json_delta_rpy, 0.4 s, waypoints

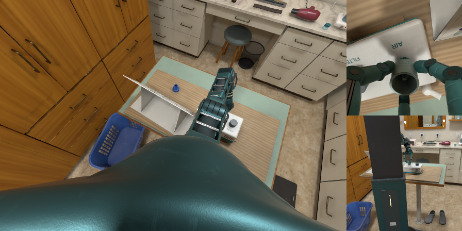R 519 -175 141, -1 -1 -100, 93 36 -1, 34, tips 0 -25 152, 22 13 152, -22 13 152. Base. Head 9 63. Camera 94 9 894, 45 7 -89, 15 -99 0

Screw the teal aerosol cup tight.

{"arm": {"position": {"x": 0.2, "y": 0.3, "z": 1.7}, "rotation": {"roll": 0.2, "pitch": -0.6, "yaw": 1.2}, "grip": 0.14, "thumb": {"thumb_x": 0.0, "thumb_y": -1.1, "thumb_z": 0.0}, "index": {"index_x": 1.1, "index_y": 0.1, "index_z": 0.1}, "middle": {"middle_x": -1.2, "middle_y": 0.1, "middle_z": 0.2}}}
